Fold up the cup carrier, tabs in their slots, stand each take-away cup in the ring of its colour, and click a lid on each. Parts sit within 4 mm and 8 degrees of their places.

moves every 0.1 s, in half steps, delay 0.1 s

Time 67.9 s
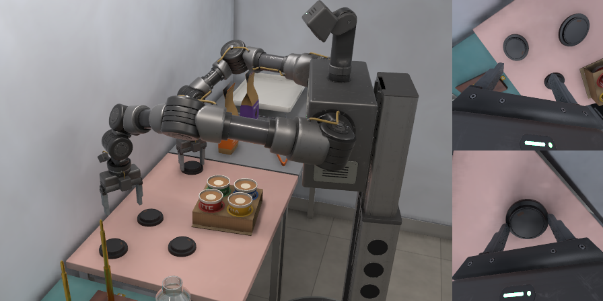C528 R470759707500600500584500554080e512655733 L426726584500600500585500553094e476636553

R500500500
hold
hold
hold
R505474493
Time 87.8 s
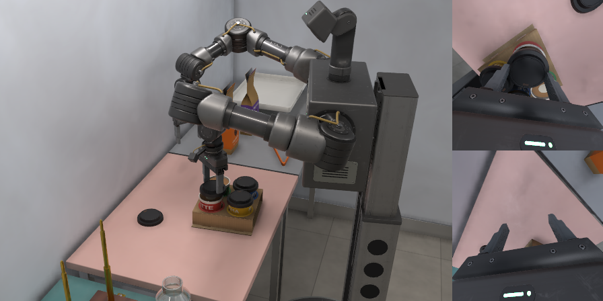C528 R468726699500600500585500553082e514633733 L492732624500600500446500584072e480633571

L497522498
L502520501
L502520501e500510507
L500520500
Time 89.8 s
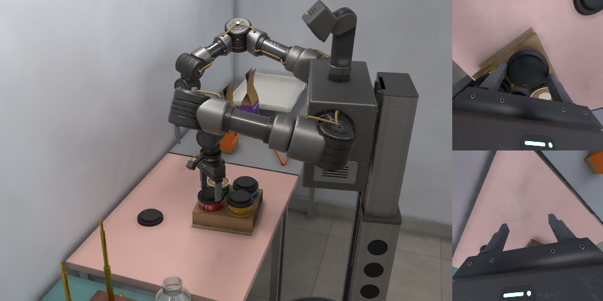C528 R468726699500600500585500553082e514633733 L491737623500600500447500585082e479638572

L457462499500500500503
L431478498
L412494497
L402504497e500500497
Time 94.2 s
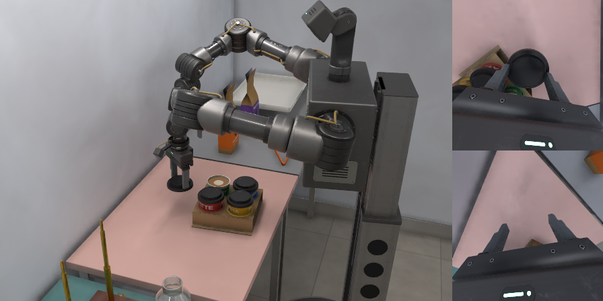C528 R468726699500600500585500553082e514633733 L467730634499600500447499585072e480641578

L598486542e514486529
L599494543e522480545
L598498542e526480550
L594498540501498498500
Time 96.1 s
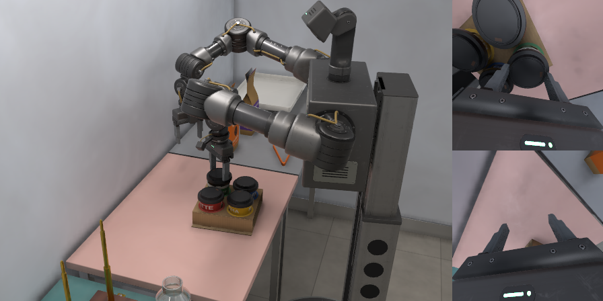C528 R468726699500600500585500553082e514633733 L497733646500600501447500585072e486639591

L500520500
L502520501
L500520500
L500520500
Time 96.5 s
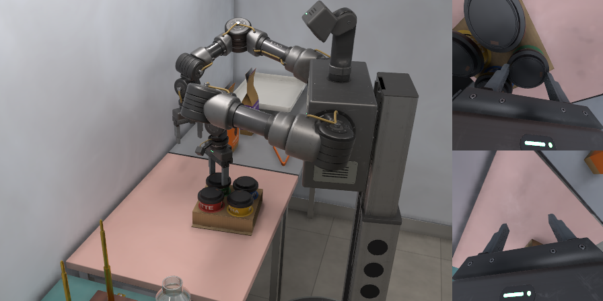C528 R468726699500600500585500553082e514633733 L497737646500600501447500585073e486642591

hold
L500518500498502499497
hold
L500516500500500500500
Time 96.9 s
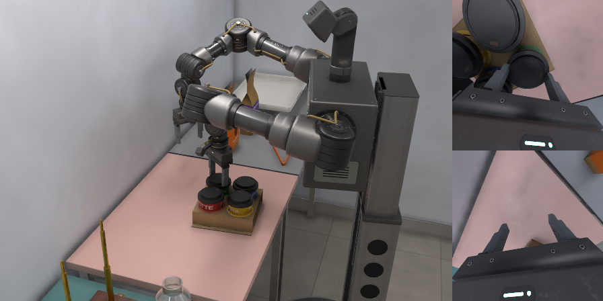C528 R468726699500600500585500553082e514633733 L497738646500600500447500585073e486643592

hold
hold
L500506500
L500500500500500500509
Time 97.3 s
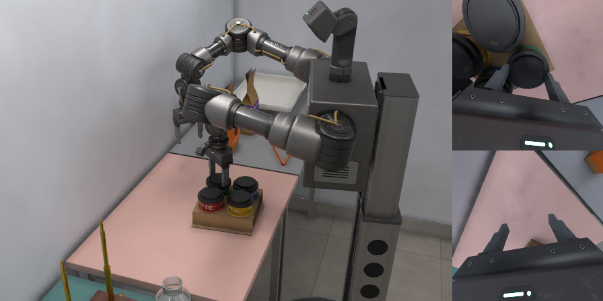C528 R468726699500600500585500553082e514633733 L497738646500600500447500585073e486643592

L500498500
hold
hold
L500494497
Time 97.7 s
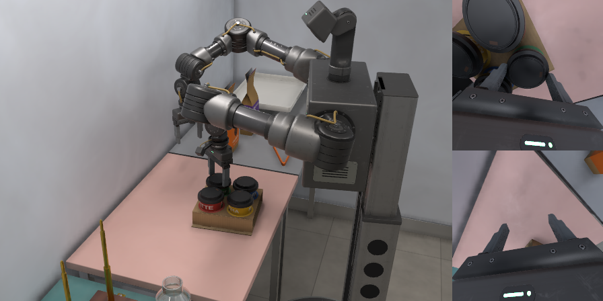C528 R468726699500600500585500553082e514633733 L497737646500600500447500585082e486642592

L500472490
L499448477
L500444448e486450451
L499454418
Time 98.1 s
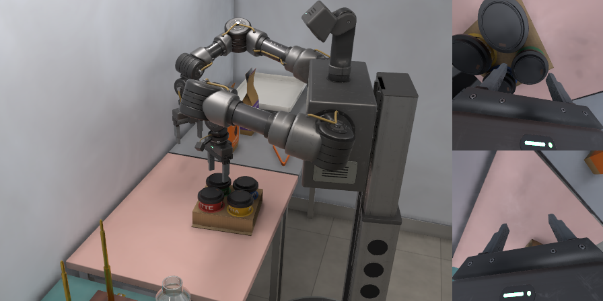C528 R468726699500600500585500553082e514633733 L497730643500600500447500585082e485638589

L497464400
L496468394
L495470392
L497470393
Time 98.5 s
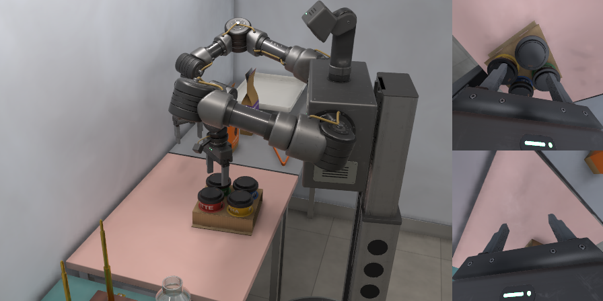C528 R468726699500600500585500553082e514633733 L496721619499600501447499585082e479629565

L500470392e496470394
L498470391e504468393
L497470393e514460393
L496472397e525454398
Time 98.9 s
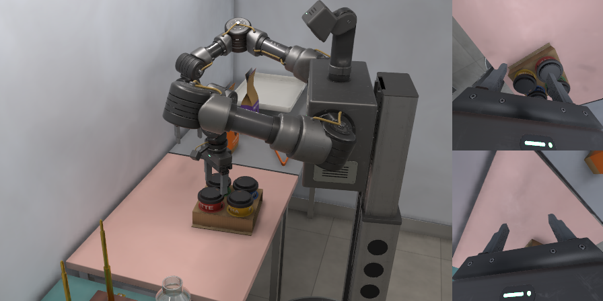C528 R468726699500600500585500553082e514633733 L495715595499600501447499585082e480622541

L500476417e525464415
L503482441e519482438
L499492470
L499498492498500499500
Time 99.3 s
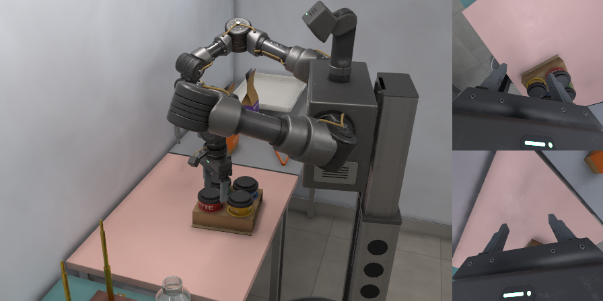C528 R468726699500600500585500553082e514633733 L495711582500600501447499585082e484617528

hold
hold
L500500500
hold
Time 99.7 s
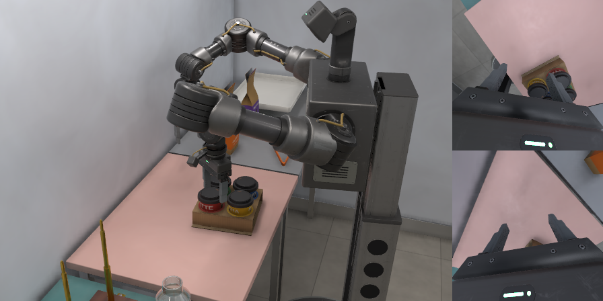C528 R468726699500600500585500553082e514633733 L495711582500600500447500585082e484617527

hold
hold
hold
hold
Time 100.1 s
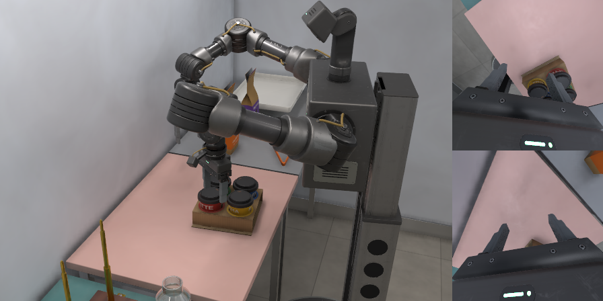C528 R468726699500600500585500553082e514633733 L495711582500600500447500585082e484617527

hold
hold
hold
hold
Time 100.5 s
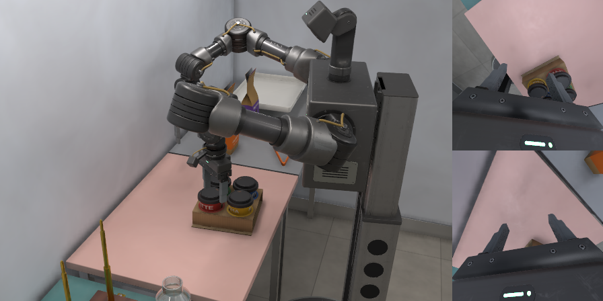C528 R468726699500600500585500553082e514633733 L495711582500600500447500585082e484617527

done
